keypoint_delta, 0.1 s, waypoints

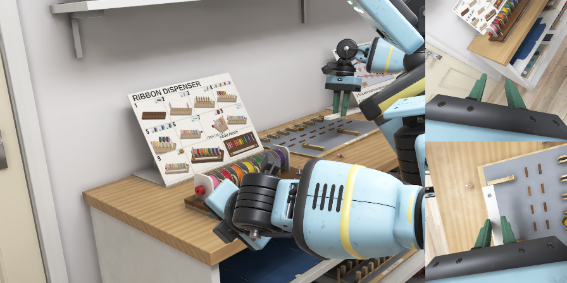R 397 408 1654, -19 96 -20, -70 1 72, 21. L -9 376 795, -25 50 83, 67 71 -22, 40. Base. Camera 523, -2 28 96, 100 8 0

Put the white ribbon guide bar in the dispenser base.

R461499442483500514512500485 L499500500502501500501502500 B500500500
